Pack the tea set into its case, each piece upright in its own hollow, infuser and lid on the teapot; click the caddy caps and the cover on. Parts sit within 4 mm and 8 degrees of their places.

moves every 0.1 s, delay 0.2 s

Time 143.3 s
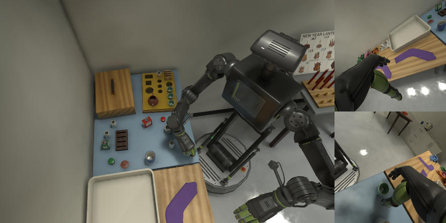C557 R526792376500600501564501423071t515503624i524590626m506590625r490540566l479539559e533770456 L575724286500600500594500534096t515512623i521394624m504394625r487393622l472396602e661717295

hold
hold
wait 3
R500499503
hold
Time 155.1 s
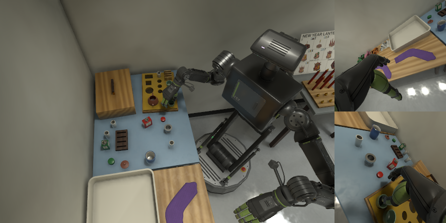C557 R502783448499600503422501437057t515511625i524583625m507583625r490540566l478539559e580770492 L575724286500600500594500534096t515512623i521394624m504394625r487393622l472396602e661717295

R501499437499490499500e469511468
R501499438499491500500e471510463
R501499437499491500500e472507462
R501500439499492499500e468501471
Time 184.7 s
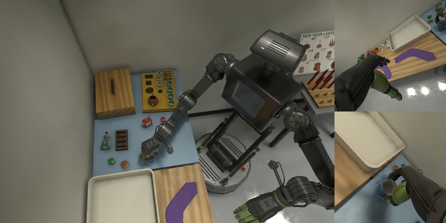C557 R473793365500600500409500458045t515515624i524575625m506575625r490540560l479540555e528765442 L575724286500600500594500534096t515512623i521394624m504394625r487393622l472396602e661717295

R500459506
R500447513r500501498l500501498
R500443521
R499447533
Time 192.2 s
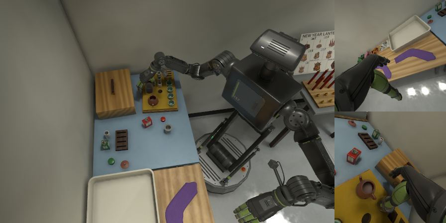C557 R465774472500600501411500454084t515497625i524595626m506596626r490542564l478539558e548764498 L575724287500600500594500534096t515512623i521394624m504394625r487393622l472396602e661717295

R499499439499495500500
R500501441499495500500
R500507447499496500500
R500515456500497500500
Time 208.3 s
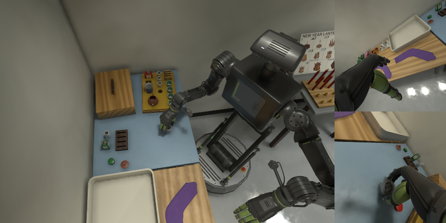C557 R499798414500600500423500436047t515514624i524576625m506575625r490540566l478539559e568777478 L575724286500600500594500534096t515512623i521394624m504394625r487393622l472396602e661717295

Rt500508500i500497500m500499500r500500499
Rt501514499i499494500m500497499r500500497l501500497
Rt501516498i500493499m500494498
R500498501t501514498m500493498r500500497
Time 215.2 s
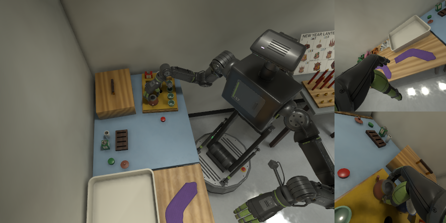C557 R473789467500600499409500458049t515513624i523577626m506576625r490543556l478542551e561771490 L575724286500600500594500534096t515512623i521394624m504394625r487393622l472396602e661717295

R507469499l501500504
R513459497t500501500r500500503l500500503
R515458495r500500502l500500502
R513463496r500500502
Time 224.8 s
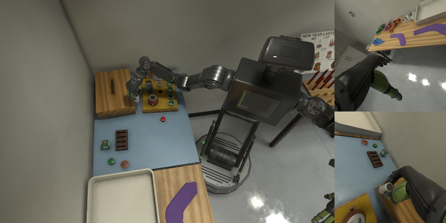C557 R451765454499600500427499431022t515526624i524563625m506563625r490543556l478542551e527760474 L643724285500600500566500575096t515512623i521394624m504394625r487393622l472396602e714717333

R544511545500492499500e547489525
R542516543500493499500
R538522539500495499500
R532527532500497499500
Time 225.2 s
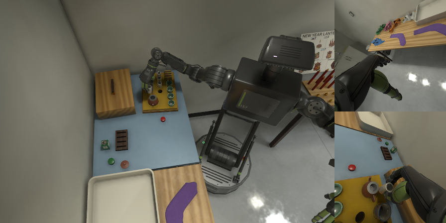C557 R470768473500600500438500421022t515526624i524563625m506563625r490543556l478542551e547755488 L644723285500600500566500575096t515512623i521394624m504394625r487393622l472396602e714717333

R521530521
R512529512500499500500
R504522504
R501514501
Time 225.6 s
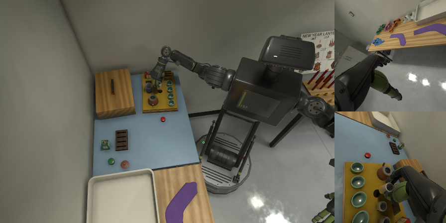C557 R484779488500600500442500418022t515526624i524563625m506563625r490543556l478542551e561756488 L644723285500600500566500575096t515512623i521394624m504394625r487393622l472396602e714717333

hold
R499501499
hold
hold
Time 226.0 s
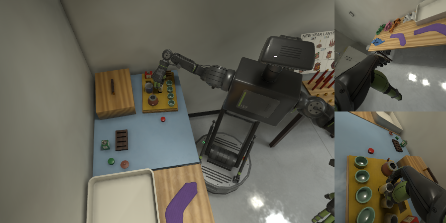C557 R485786489500600500443500418022t515526624i524563625m506563625r490543556l478542551e563757487 L644723285500600500566500575096t515512623i521394624m504394625r487393622l472396602e714717333

hold
hold
hold
R499500499
hold
R499500499
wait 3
R498499499500500499500
R497500499499500499500
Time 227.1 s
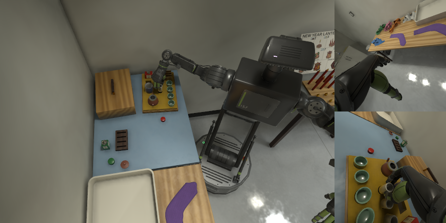C557 R485787489500600500443500418022t515526624i524563625m506563625r490543556l478542551e562757486 L644723285500600500566500575096t515512623i521394624m504394625r487393622l472396602e714717333

R498502499
R499503500
R500504500
R500504499
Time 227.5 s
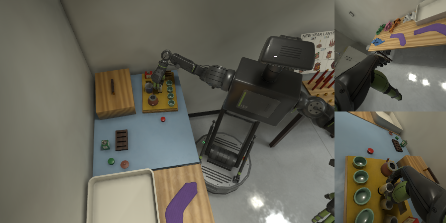C557 R484787489501600499443499418022t515526624i524563625m506563625r490543556l478542551e562757487 L644723285500600500566500575096t515512623i521394624m504394625r487393622l472396602e714717333

R500504499
R500504499
R500505500
R499505500
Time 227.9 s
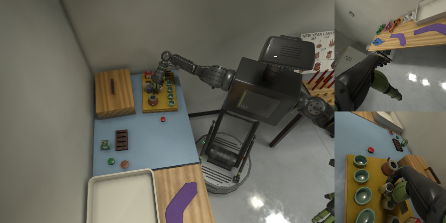C557 R484789489501600499443500418022t515526624i524563625m506563625r490543556l478542551e562758486 L644723285500600500566500575096t515512623i521394624m504394625r487393622l472396602e714717333

R499504499
R499504499
R500504500
R500504500
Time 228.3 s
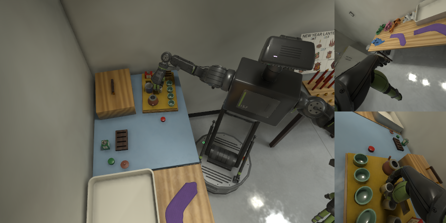C557 R484791489501600499443500418022t515526624i524563625m506563625r490543556l478542551e562758486 L644723285500600500566500575096t515512623i521394624m504394625r487393622l472396602e714717333

R500504499t503515496i498490497m501494498
R499504499
hold
R499500500
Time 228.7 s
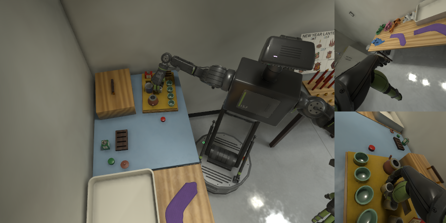C557 R484793489500600499443499418022t515526624i524563625m507563625r490543556l478542551e562759485 L644723285500600500566500575096t515512623i521394624m504394625r487393622l472396602e714717333

R500500500
R500500499
hold
hold
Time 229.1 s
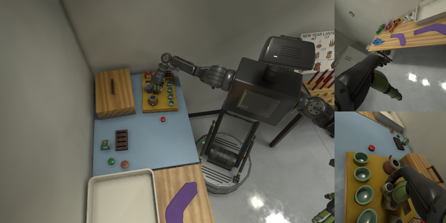C557 R484793489500600499443499418023t516525624i524563625m507563625r490543556l478542551e562759485 L644723285500600500566500575096t515512623i521394624m504394625r487393622l472396602e714717333

hold
Rt502513497i499492498m499495499
R499501500t501506499i499497499m500498499
Rt500499500i500501500m500501500
Rt500497500i500503500m501503500
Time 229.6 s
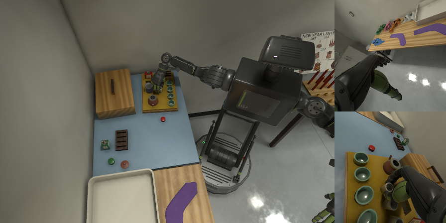C557 R484793489501600499443500418023t516525624i524563626m507563625r490543556l478542551e562759485 L644723285500600500566500575096t515512623i521394624m504394625r487393622l472396602e714717333

R500500499t500495500i500504500m500505500
R500498499t500492500i500511500m500511500r500500503l500500502
R499492499t500496500i500509500m499509500r500499504l500499503
R498484499t500499500m499505500r500498507l501497504
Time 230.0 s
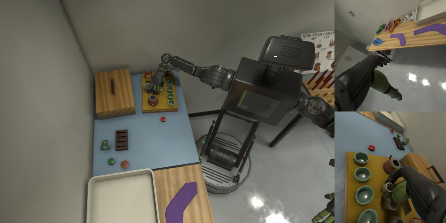C557 R484793489501600499443500418031t515521624i524567626m507567625r490543556l478542551e562759485 L644723285500600500566500575096t515512623i521394624m504394625r487393622l472396602e714717333

R493474492l501498505
R486467483500501500500t500501500r500500503l500500503
R474470469500504500500r500500502l500500503
R465478457500507500500r500500502
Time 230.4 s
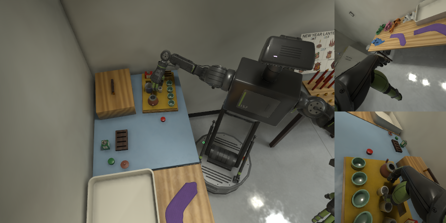C557 R482785486500600499443499418041t515518624i524575626m506575625r490541563l479539557e561757487 L644723285500600500566500575096t515512623i521394624m504394625r487393622l472396602e714717333

R460486451500509500500
R459491450500511500500r500500502l500500501e466509485
R460495451500513500500e466510481
R461497451500514500500
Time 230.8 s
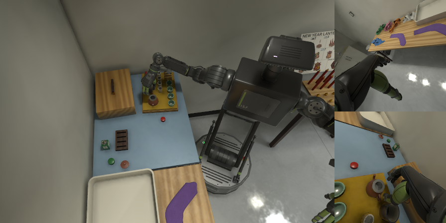C557 R468777468501600499434500425041t515519624i524575626m506575625r490541565l479539559e550758486 L644723285500600500566500575096t515512623i521394624m504394625r487393622l472396602e714717333

R461498451500514501500
R461499452500514501500
R461499452500515501500
R461499452500515501500
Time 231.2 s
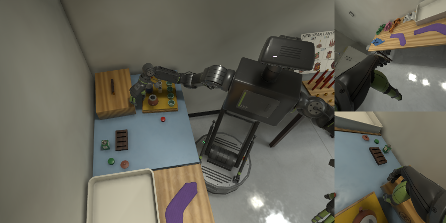C557 R451776447501600500420501440041t515519624i524575626m506575625r490541566l478539559e535761477 L643723285500600500566500575096t515512623i521394624m504394625r487393622l472396602e714717333

R461499452500515501500
R461499452500515500500
R461500452500515500500
R461500452500514501500
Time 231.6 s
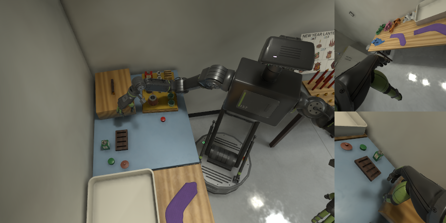C557 R434776426501600500409501459041t515519624i524575626m506575625r490541566l478539559e519760466 L643724285500600500566500575096t515512623i521394624m504394625r487393622l472396602e714717333

R462501452500512501500
R462503452500511501500
R464508455500510501500
R467513459500508500500
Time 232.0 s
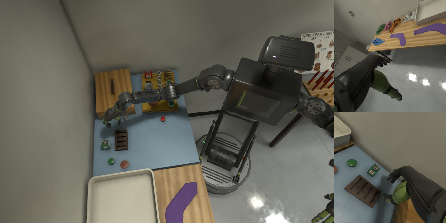C557 R417776405501600500403501478041t515519624i524575626m506575625r490541566l478539559e503754450 L643724284500600500566500575096t515512623i521394624m504394625r487393622l472396602e714717333

R475517468499505500500
R484520477499502501500
R493519487
R498514495
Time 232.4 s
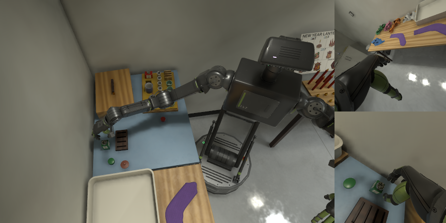C557 R404782389501600500401501488041t515519624i524575626m506575625r490541566l478539559e494746431 L643724284500600500566500575096t515512623i521394624m504394625r487393622l472396602e714717333

hold
hold
R501500500
R501500500
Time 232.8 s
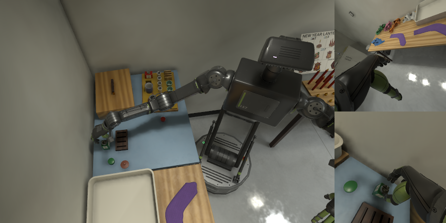C557 R403787387500600500401500488041t515519624i524575626m506575625r490541566l478539559e493745426 L643724284500600500566500575096t515512623i521394624m504394625r487393622l472396602e715717333

hold
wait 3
R502498501
R502498502
hold
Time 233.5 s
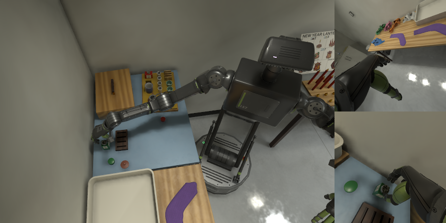C557 R403787386500600500401500488041t515519624i524575626m506575625r490541566l478539559e493746426 L643724284500600500566500575096t515512623i521394624m504394625r487393622l472396602e714717333

hold
hold
Rt500492500i500508500m500508500
hold
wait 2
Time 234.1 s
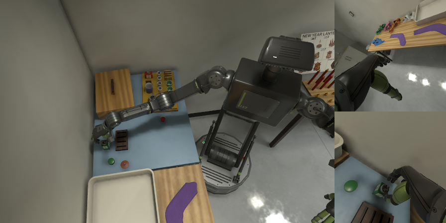C557 R403787387500600500401500488044t515517624i524576626m506576625r490541566l478539559e494746427 L643724284500600500566500575096t515512623i521394624m504394625r487393622l472396602e714717333

hold
hold
R502501501
R502507501
R501514501
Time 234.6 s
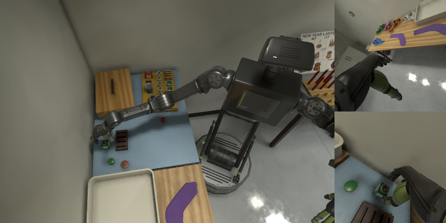C557 R403787387500600500401500488057t515511624i524582626m506583625r490541566l478539559e493746427 L643724284500600500566500575096t515512623i521394624m504394625r487393622l472396602e714717333

R501518501
R501517501
R501512501
R501505501
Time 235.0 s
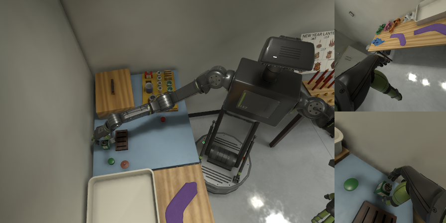C557 R403792387500600500401500488057t515511624i524582626m506583625r490541566l478539559e494747426 L643724284500600500566500575096t515512623i521394624m504394625r487393622l472396602e714717333

R501501500
hold
hold
hold
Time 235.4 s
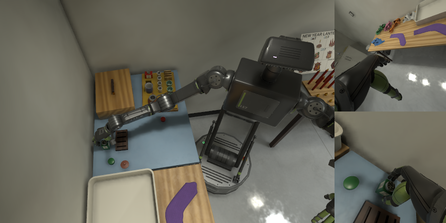C557 R403796387500600500401500488057t515511624i524582626m506583625r490541566l478539559e495748426 L643724284500600500566500575096t515512623i521394624m504394625r487393622l472396602e714717333

Rt500506500i500495500m500495500
hold
Ri500495500m500495500
Rt500504500i500495500m500495500
R501499501t499504500i500494500m500495500
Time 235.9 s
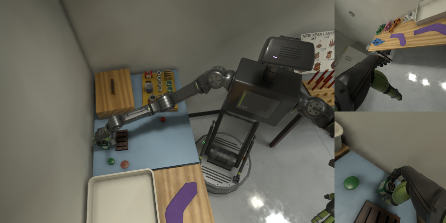C557 R403796387500600500401500488048t515516624i524578626m506578625r490541566l478539559e495748426 L643724284500600500566500575096t515512623i521394624m504394625r487393622l472396602e714717333

Ri500494500m500495500
Rt500504500i500494500m500495500
Rt500499500i500499500m500495500
Rt500502500i500498500m500499500
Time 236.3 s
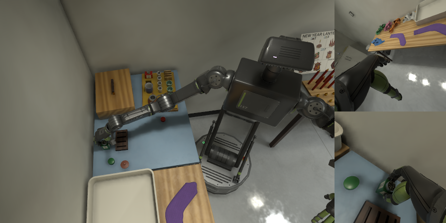C557 R403796387500600500401500488038t515519624i524572626m506573625r490541566l478539559e495748426 L643724284500600500566500575096t515512623i521394624m504394625r487393622l472396602e714717333

Rt501509499i499495499m500497499r500500498l501500499
Rt501517497i499492498m500495498r500500497l501500497
Rt501519496i499491498m500493497
R501495501t501519496i499490498m500491497r500500497l501500497
R501489501501501500500r500500497
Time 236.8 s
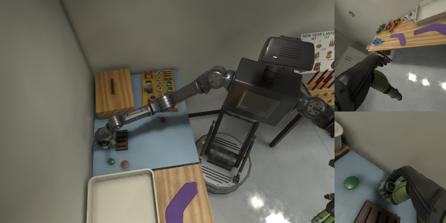C557 R403796387500600500401500488035t515520624i524570626m506571625r490541564l479539557e495748426 L643724284500600500566500575096t515512623i521394624m504394625r487393622l472396602e714717333

R501478502r500500497l500500498
R502464502r500500497l500500498
R504452507
R507442514r500501497l500501498
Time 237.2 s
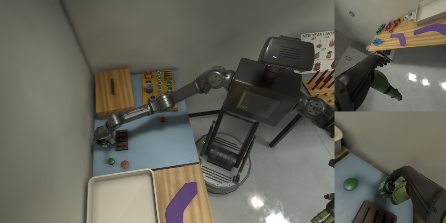C557 R403790387500600501401500489035t515520624i524570626m507570625r490540561l479539555e494747427 L643724284500600500566500575096t515512623i521394624m504394625r487393622l472396602e714717333

R512442524
R518449537
R524463547r499501498l500501499e508506533
R528478554
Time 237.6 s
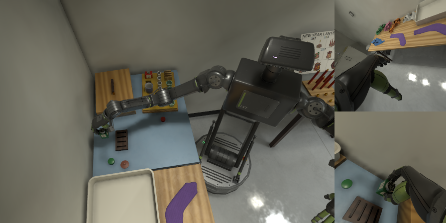C557 R407767395499600501401500489035t515520624i524570626m507570625r490541558l479540552e492745433 L643724284500600500566500575096t515512623i521394624m504394625r487393622l472396602e715717333

R530490558500501499500
R530496560
R530499561500501499500
R530500561
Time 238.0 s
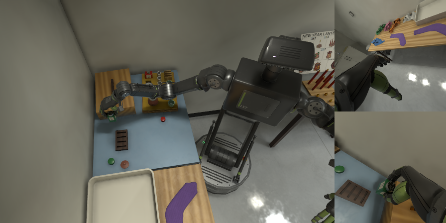C557 R418759418499600500401499490035t515520624i524570626m507570625r490542556l478541551e498750448 L643724285500600500566500575096t515512623i521394624m504394625r487393622l472396602e715717333

R531500561
R531500561501501499500
R530500561
R530501561500501499500
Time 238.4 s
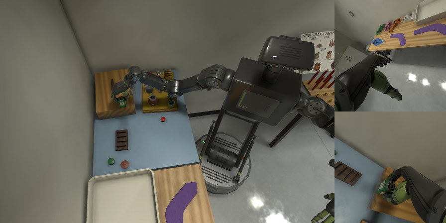C557 R430759443500600500400500490035t515520624i524570626m507570625r490542556l478541551e510757459 L643724284500600500566500575096t515512623i521394624m504394625r487393622l472396602e714717333

R531501561
R531500560
R530500559501501500500
R529501559
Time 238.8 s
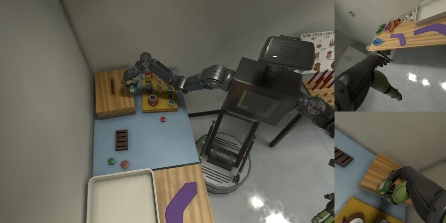C557 R443759469500600500400500491035t514520624i524570626m507570625r490542556l478541551e521760467 L643723285500600500566500575096t515512623i521394624m504394625r487393622l472396602e714717333

R529506558t503519496m499492498r500501499l500501499
R528516555
R525528548
R518538535500501500500
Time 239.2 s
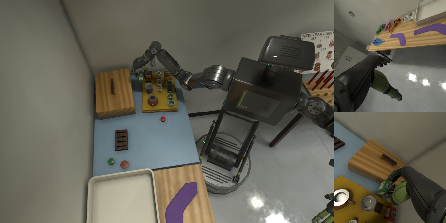C557 R455761495500600500400500492035t515520624i524570626m506570625r490542556l478542551e530760475 L643723285500600500566500575096t515512623i521394624m504394625r487393622l472396602e714717333

R511542522
R506539511
R502530504
R500519500
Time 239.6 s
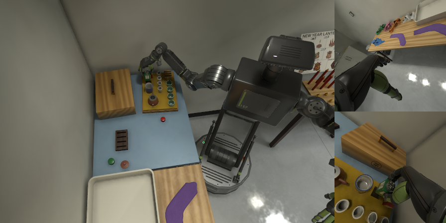C557 R462778509500600499400500493035t515520624i524570626m506570625r490543556l478542550e539763477 L644723285500600500566500575096t515512623i521394624m504394625r487393622l472396602e714717333

R500510499
R500503499
hold
Rt501519496
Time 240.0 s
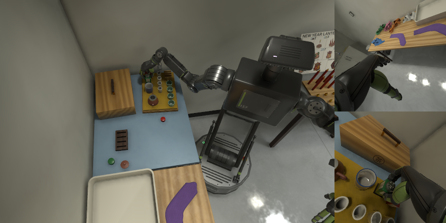C557 R462785510500600500400500493035t515520624i524570626m506570625r490543556l478542550e542765474 L643723285500600500566500575096t515512623i521394624m504394625r487393622l472396602e714717333

hold
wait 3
R499499499
R499499498
hold
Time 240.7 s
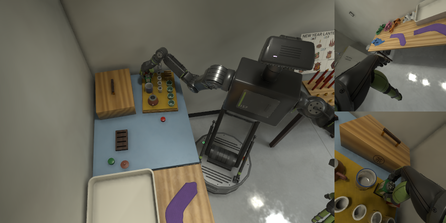C557 R462785510500600500400500493035t515520624i524570626m506570625r490543556l478542550e542765474 L643723285500600500566500575096t515512623i521394624m504394625r487393622l472396602e714717333

hold
hold
R501499499502500502500
R503498497505500505500
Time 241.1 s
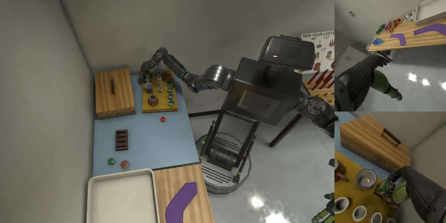C557 R462785509500600500400500493035t515520624i524570626m506570625r490543556l478542550e542765474 L643723285500600500566500575096t515512623i521394624m504394625r487393622l472396602e714717333

R505498494507500507500
R504499494506500507500
R503501496504500505500
R502502498502500503500
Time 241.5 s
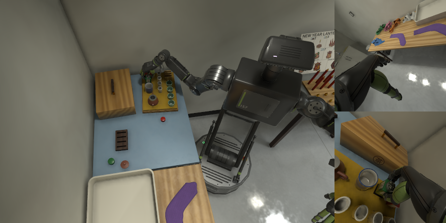C557 R463785508492599507401492493035t515520624i524570626m506570625r490543556l478542550e546768471 L643723285500600500566500575096t515512623i521394624m504394625r487393622l472396602e714717333

R500502499
R500502500
R501501499t500519496
R502501498
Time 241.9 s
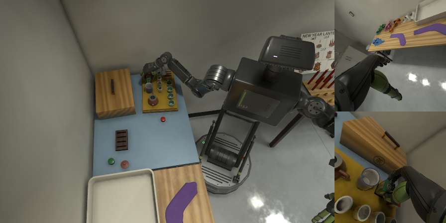C557 R463786507488599510401489492035t515520624i524570626m506570625r490543556l478542550e549770468 L643723285500600500566500575096t515512623i521394624m504394625r487393622l472396602e714717333

R502500498
R501501499500500499500
R499502500499500498500
R498503502497500497500
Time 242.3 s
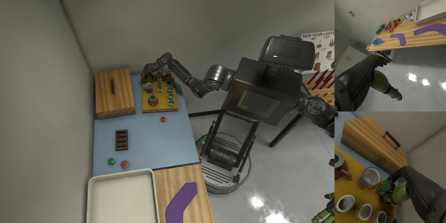C557 R464787507488599509401489492035t514520624i524570626m506570625r490543556l478542550e549770468 L643723285500600500566500575096t515512623i521394624m504394625r487393622l472396602e714717333

R497503503496500495500
R496503503496500495500
R496504502496500495500
R497504502496500496500e490496504
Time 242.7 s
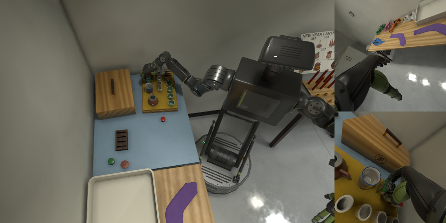C557 R463788508494600505400494493035t514520624i524570626m506570625r490543556l478542550e547769470 L643723285500600500566500575096t515512623i521394624m504394625r487393622l472396602e714717333

R498503501497500497500
R499504500t503518496
R499504500500500499500
R500503500
